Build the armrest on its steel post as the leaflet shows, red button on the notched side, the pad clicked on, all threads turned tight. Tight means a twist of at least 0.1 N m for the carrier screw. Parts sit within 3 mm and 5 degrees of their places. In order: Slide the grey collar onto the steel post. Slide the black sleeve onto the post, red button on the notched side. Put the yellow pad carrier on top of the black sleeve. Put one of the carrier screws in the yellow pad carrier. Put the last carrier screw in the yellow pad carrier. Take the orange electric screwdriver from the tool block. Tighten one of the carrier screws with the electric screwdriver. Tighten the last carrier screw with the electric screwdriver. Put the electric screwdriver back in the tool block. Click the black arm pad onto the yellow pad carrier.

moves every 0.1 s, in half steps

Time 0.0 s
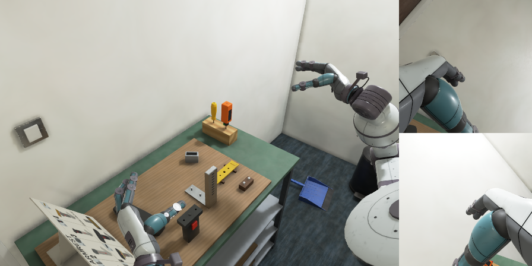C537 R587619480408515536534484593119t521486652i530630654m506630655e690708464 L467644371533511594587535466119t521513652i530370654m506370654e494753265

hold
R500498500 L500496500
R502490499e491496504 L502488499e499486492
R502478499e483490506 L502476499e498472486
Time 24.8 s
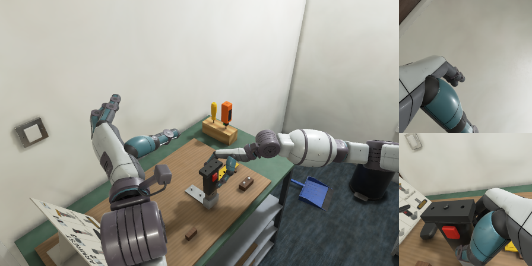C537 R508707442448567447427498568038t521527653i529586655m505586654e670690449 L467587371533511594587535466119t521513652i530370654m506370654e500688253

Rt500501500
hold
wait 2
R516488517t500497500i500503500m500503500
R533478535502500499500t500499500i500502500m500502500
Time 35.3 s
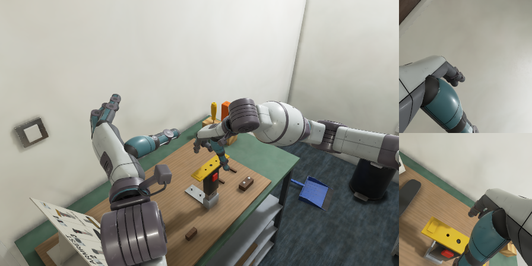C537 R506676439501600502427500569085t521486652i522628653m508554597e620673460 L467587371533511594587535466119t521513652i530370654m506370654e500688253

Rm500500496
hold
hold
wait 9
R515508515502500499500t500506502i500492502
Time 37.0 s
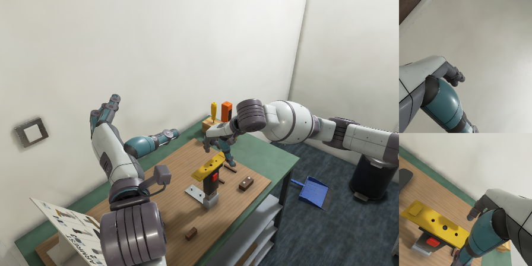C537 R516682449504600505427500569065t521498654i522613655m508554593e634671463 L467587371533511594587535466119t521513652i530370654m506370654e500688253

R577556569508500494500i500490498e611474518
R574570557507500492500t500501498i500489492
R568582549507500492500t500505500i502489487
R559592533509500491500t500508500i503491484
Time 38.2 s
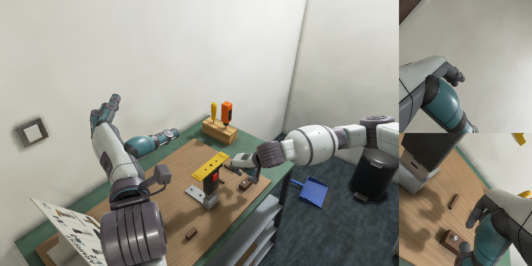C537 R543725461517596520427499568017t524529633i526580635m508554593e665671462 L467587371533511594587535466119t521513652i530370654m506370654e500688253

Rt500504500i500499500
Rt500503500
Rt500503500
Rt500504500
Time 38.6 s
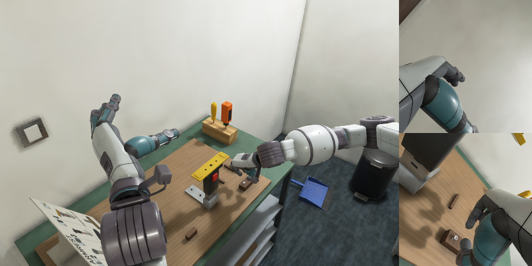C537 R543725461517596520427499568012t524535633i526579635m508554593e665671462 L467587371533511594587535466119t521513652i530370654m506370654e500688253

R500508500t500500499i500498499
R500524500t500499500i500499500
R499536498499500503500t500499500
R499536498t500503499i500498499m500500499
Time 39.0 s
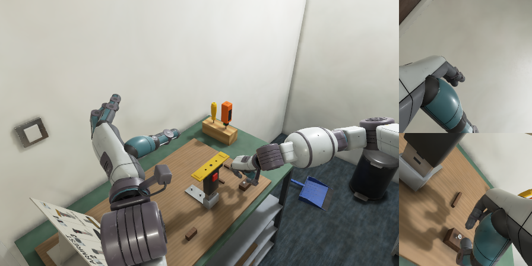C537 R543730461517597519427499568011t524535633i526578635m508554593e666673461 L467587371533511594587535466119t521513652i530370654m506370654e500688253

R499530498t500501500i500501500m500500501
R499526498t500502500i500501500m500500501
R500520500m500500501
R500510500
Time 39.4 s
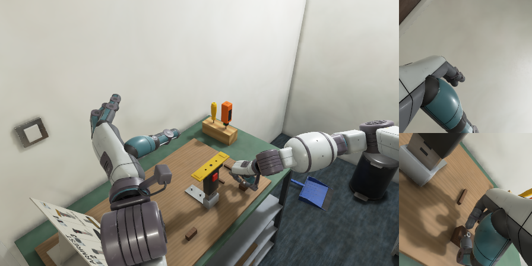C537 R543735461516597519427499568009t524537633i526579635m509554593e666675460 L467587371533511594587535466119t521513652i530370654m506370654e500688253

hold
hold
R501494502t501500501
R503488501501500497500t501501501
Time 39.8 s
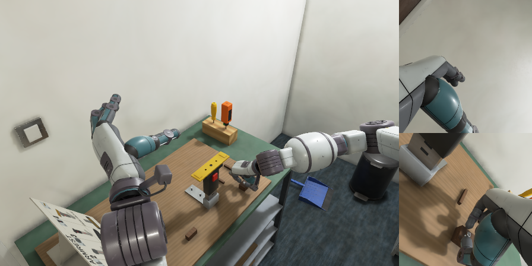C537 R543735461516597519427499568008t523538632i526579635m509554593e666675460 L468587371533511594587535466119t521513652i530370654m506370654e500688253

R501488502t501504500
hold
Rt500504500
hold
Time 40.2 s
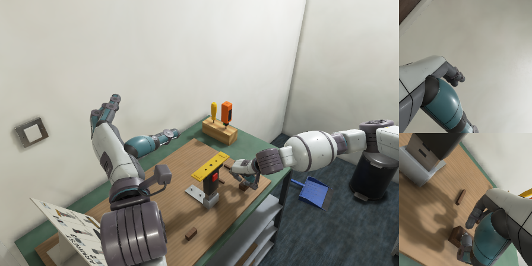C537 R543733461517597520427499568004t525542633i526579635m509554593e666675460 L467587371533511594587535466119t521513652i530370654m506370654e500688253

hold
Rt500502500
Rt500503500
hold
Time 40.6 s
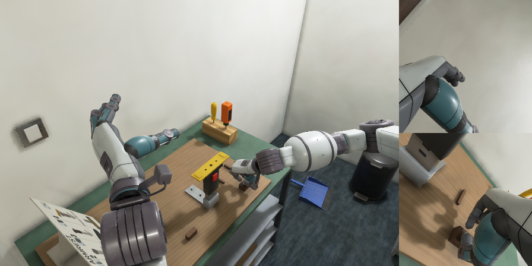C537 R543733461517597520427499568002t524544633i526579635m509554593e666675460 L467587371533511594587535466119t521513652i530370654m506370654e500688253

Rt500503500
hold
Rt500499499i500499499m500500499
Rt500501498i500497499m500500497
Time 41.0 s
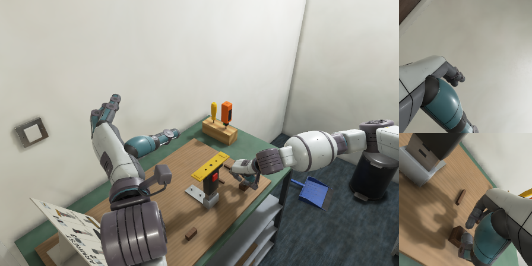C537 R543733461517597520427499568001t524545633i526579635m509554593e666675460 L467587371533511594587535466119t521513652i530370654m506370654e500688253

Rm500499496
Ri500497499m500499496
Rt500502499i500497499m500500496
Rt500503499m500500496
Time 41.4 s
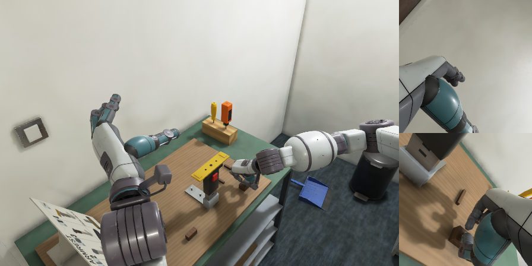C537 R543733461517597520427499568000t524546632i527575634m509554588e666675460 L467587371533511594587535466119t521513652i530370654m506370654e500688253

Rt500504499i500497500m500500496
Rt500505498i500497499m500500496
Rt501505498m500500496
Rt501506498i500497499m500500496
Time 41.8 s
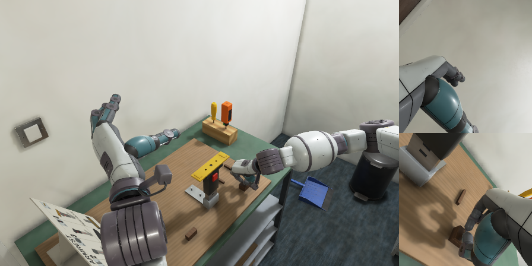C537 R543733461517597520427499568000t524547632i527573633m509554583e666675460 L468587371533511594587535466119t521513652i530370654m506370654e500688253

Rm500501497
Rm500501497
R499498503t501506498i501496499m500501498
R499496503t501507497m500501498
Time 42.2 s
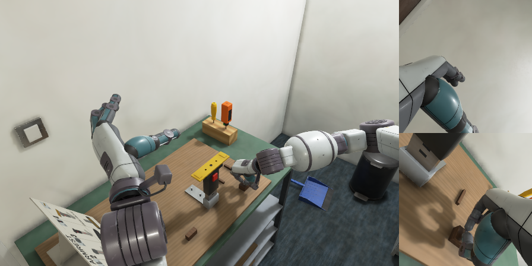C537 R543733461517597520426499568000t524547633i527572634m509555579e666675460 L467587371533511594587535466119t521513652i530370654m506370654e500688253

R499492503
R498492501
R498492501t501507497i501495498
Ri500498499
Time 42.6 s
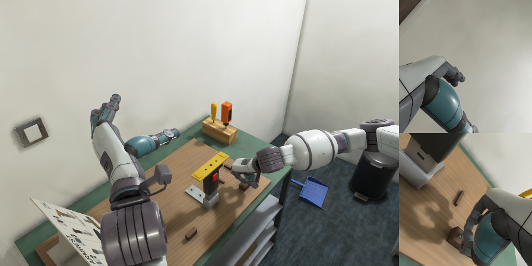C537 R543732461517597520426499568000t525552631i528569633m509556578e666674460 L468587371533511594587535466119t521513652i530370654m506370654e500688253

Rt500504499i500498500
Rt499497502i499501502m500499515
Rt500499502i500498502
Rt500499502i500497502
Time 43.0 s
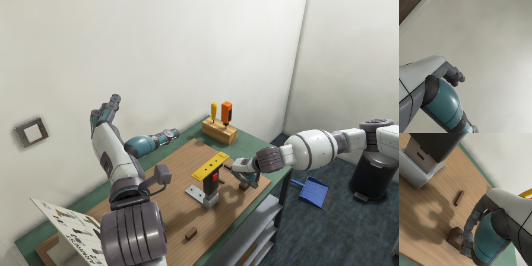C537 R543732461517597520427499568000t524551633i527569635m509554592e666674460 L467587371533511594587535466119t521513652i530370654m506370654e500688253

Rt500501501i500496501
R500504500t500501499i500499499
R499510498t500503498i500498498m500500498
R499510498t500500499i500501499
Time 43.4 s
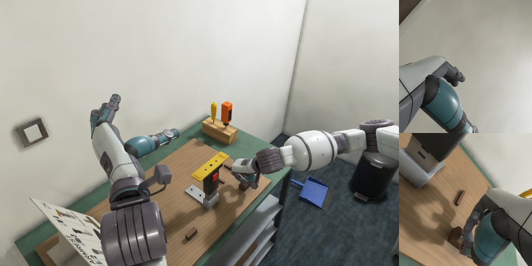C537 R543732461517597520427499568000t524551633i527568635m509555592e666675460 L467587371533511594587535466119t521513652i530370654m506370654e500688253

Rt500493500i499506500m500500499
Rt500488501i499510501m500500501
Rt500487501i499509500
Rt500488502i499506500
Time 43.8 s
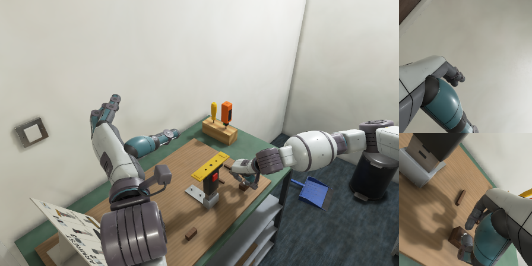C537 R543733461517597520427499568006t524540633i526577635m509555592e666675460 L467587371533511594587535466119t521513652i530370654m506370654e500688253

Rt500493501
Rt500499500
R500498500
R500488500t500502500
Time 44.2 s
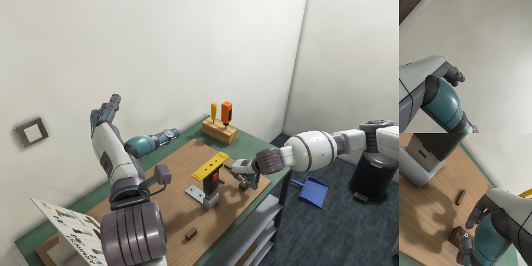C537 R543733461517597520427499568010t524537633i526579635m509555593e666675460 L467587371533511594587535466119t521513652i530370654m506370654e500688253

R500474500
R500466500t500501500
R500468500
R499480498
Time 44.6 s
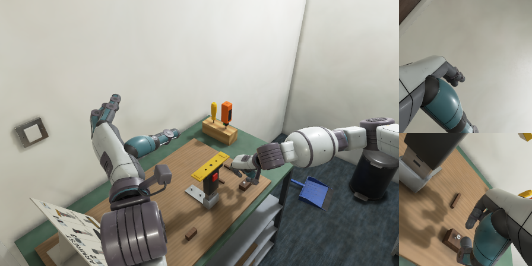C537 R543727461517597520427499568009t524538633i526579635m509555593e666673461 L467587371533511594587535466119t521513652i530370654m506370654e500688253

hold
R500500500
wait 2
R498512501
R499528503501500502500
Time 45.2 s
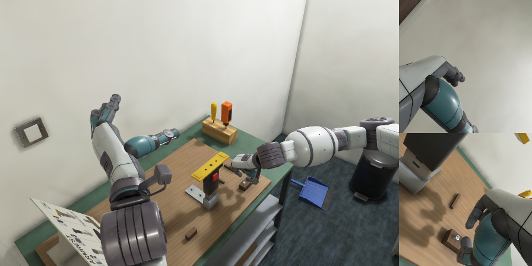C537 R543727461517597520427499568009t524538633i526579635m509555593e665673461 L467587371533511594587535466119t521513652i530370654m506370654e500688253

R501534502
R500530500
R500526500
R500524500
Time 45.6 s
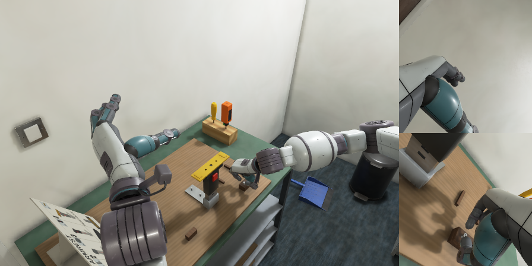C537 R543733461517597520427499568009t524538633i526579635m509555593e666675460 L467587371533511594587535466119t521513652i530370654m506370654e500688253

R500516500
R500506500498498501500
hold
R500502500500500500500
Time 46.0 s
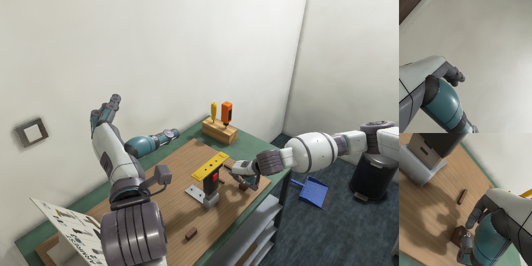C537 R543735461516597519426499567008t524538633i526579635m509555593e666676459 L467587371533511594587535466119t521513652i530370654m506370654e500688253

hold
hold
R500496500
R502490499i500499500
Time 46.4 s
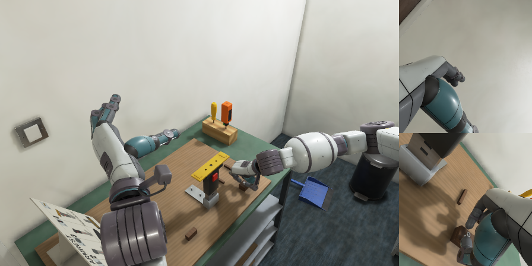C537 R543735461516597520426499568008t524538633i526579635m509555593e666676459 L467587371533511594587535466119t521513652i530370654m506370654e500688253

R500488500t501503500i501496500
Rt500504500i500495500
R500498500t500504500i500495500
Rt500503500i501495500
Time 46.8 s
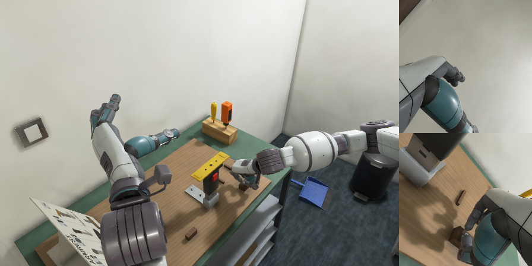C537 R543733461516597520426499568002t524542633i527574635m509555593e666675460 L467587371533511594587535466119t521513652i530370654m506370654e500688253

Rt500503500i501495500
Rt500503500i501495500
Rt500503500i500495500
Rt500504500i500495500
